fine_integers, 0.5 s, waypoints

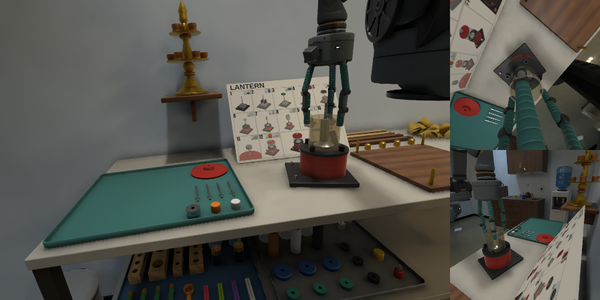R 369 -309 166, 0 0 -100, -89 -46 0, 77. Base. Camera 254 328 286, 55 -78 -30, -83 -55 -7
36884,-30927,16634,-26810,16341,-35,7658,0,0,0

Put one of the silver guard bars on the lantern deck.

36883,-30921,16879,-26809,16333,-47,9158,0,-2,-2
